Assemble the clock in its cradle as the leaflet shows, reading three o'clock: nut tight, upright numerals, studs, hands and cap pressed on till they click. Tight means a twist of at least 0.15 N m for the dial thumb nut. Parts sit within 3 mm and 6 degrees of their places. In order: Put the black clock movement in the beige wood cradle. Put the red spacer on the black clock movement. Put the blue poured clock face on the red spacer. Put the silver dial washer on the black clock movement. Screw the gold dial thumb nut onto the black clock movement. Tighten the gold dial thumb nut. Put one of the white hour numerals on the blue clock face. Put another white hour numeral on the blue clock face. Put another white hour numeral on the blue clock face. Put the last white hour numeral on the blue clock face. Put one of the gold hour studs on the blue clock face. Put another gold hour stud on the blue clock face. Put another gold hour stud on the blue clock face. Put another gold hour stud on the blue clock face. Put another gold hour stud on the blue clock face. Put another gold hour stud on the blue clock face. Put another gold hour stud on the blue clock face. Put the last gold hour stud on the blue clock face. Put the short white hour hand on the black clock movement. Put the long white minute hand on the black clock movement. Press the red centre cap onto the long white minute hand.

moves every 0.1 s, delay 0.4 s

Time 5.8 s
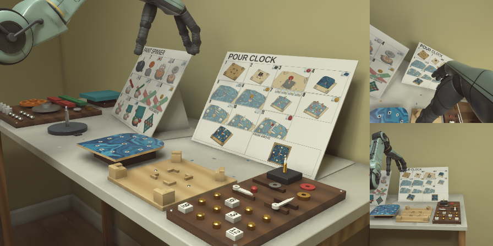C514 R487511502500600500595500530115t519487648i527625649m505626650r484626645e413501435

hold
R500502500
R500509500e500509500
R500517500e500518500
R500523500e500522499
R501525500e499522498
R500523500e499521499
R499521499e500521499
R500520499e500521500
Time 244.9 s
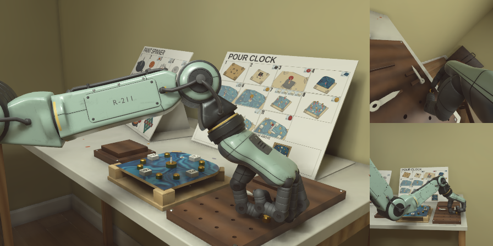C514 R534578402500600500591500458007t522537629i524575630m508552589r487548579e420529397

Rt500502500i500495500
Rt500497500i501495500
Rt500499499i500499499
Rt500503498i500498498m500500498r500500498
R500500500i500498498m500500496r500500496
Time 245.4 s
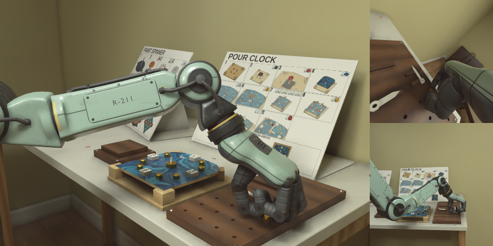C514 R534578402500600500591500458000t522542629i524569631m508552589r487548579e421529397

R500495500t501505499i501496498
R499491501i501495498m500500496r500500496
R496490508500498500500i501496498m500500496r500500497
R491492517500496500500t500503499i500497499m500500496r500500497
R485492530500492500500m500500496r500501497
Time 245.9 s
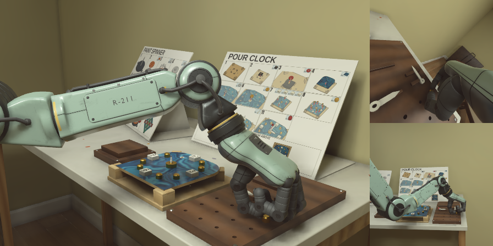C514 R534577402500600500591500458000t522541628i524568630m508552586r487549576e421529397

R480493540500488500500
R477494545500485501500t500504498i501496498m500501497r500501498
R476494546500483501500r500501498
R477495545500482501500t501505498i501495498m500501498r500501498
R478495543500482501500t501506497i501494497m500501498r500501498
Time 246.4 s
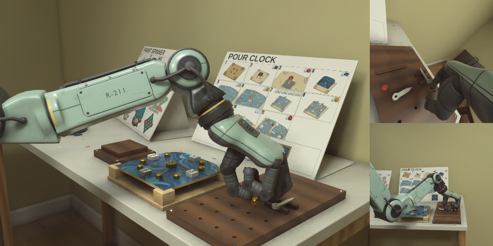C514 R528572414500600500595500469000t522541629i524568631m508552580r487549571e416532400

R478495542501481501500t501507497r500501498
R478495543501481501500t501508497i501493496
R478495544501482501500m500500499
R477496545501482501500i502492496
R476498546500483501500t501508496
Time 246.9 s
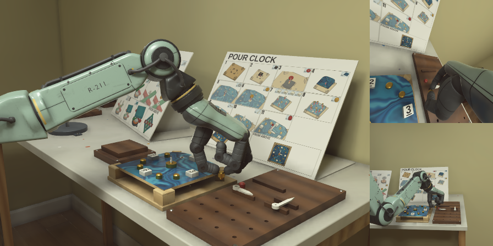C514 R516569438500600499600500503001t522541629i525568631m508554577r487551568e408534403

R477500545500484501500
R480501540501488501500t501507497i501493497
R484502532501492501500t501508496i501493496
R490506519501495501500i500493496
R496509508t500506497i500494497
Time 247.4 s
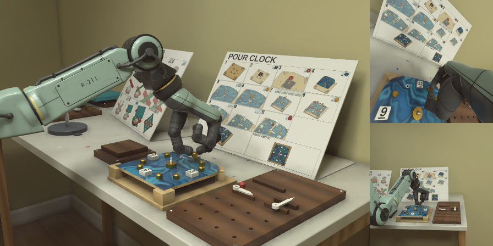C514 R503568463499600498594502535001t522541629i525568631m508554576r487551567e406534408

R499506502i500495497
R500502500t501504498i501496498
Rt501504498m500500501r500500501
Rm500499502r500500502
R500501500
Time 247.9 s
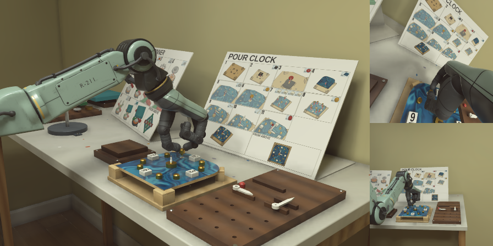C514 R498571473498600499590502543001t522541629i524568631m508554576r487551567e405534411

R500504500
R500507500
R500505500
R499502500
hold
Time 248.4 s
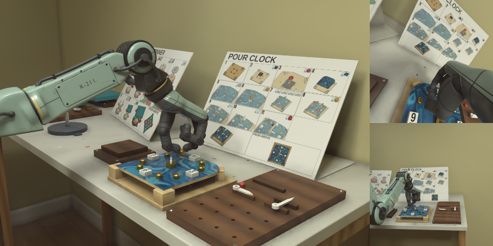C514 R498572473498600499590502543000t522541629i525568631m508553578r487551569e404534410

hold
R500501500t501505498m500500501
R500502500t501506497i501494497m500501500
R500504500t501507497i501493496m500501499r500500499
R500506500t501509496i502492495m500501498
R500508500t501510495i502491495r500500498
R500510500t501511495i502490495
R499511500t501513495i501489495
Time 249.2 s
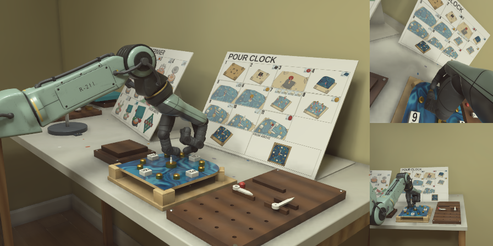C514 R498573473498600499590502543001t522541629i525568631m508554578r487551569e404534410

R499512500t502514494i501488494
Rm500500499
R500510500
R499507500
R499504500
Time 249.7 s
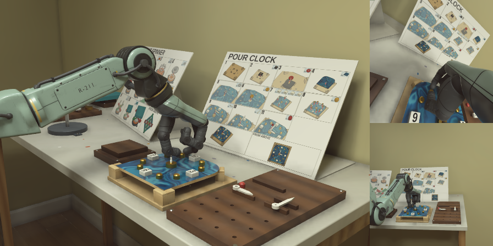C514 R498574473499600500591501543001t521540628i525568630m508554576r487551567e404534410

R499501500
R499500500
R500500500
R500500500
Rt502512495i502489494
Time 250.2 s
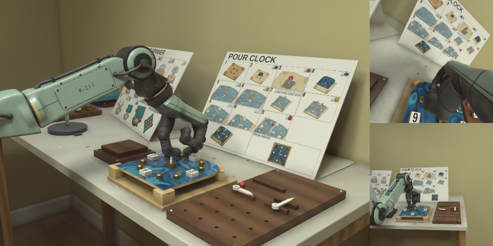C514 R498573473498600500590502543001t521541628i524568631m508554575r487551567e404535410

Rt501508497i501492496r500501500
Rt501505498i501495497
Rt500502499i500498499r499500500
Rt500499500i500501500r500499500
hold
Rt500498500i500501500
Rt500498500i500502500
Rt500496500i499504500m500499502r500499502
Rt501495500i499507500m500499507r500499506
Rr500499507
Rt501499500i500504499m500500507r500499507
R500499500t500501500m500500507r500499506
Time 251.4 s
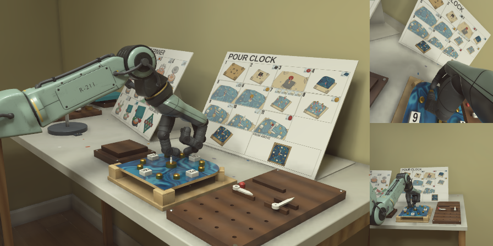C514 R498573473498600499590502543004t521539629i524570631m508554576r486551567e404534410

R500494499m500499506r500499505
R502489497
R507490489500499499500m500500502
R513494480500498499500
R520496470500497500500
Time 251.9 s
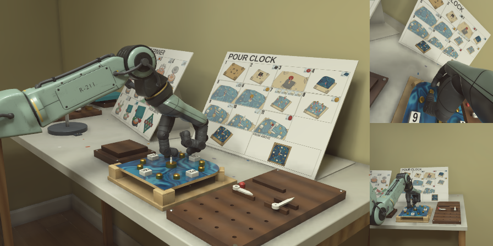C514 R498573473498600499590502543010t522536629i524577630m508553587r487549578e404534410

R524495464500496500500
R526496461501496500500
R526496460501495500500
R526496460500495499500
R526496461500496499500
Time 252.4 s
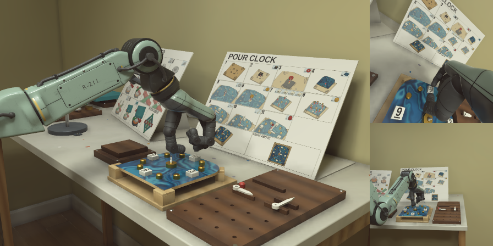C514 R505569463499600499589501546010t522536629i524577630m508553589r487549580e408534407

R525496463500496499500
R522497467500497499500
R516497475500498500500
R510498484
R505499493
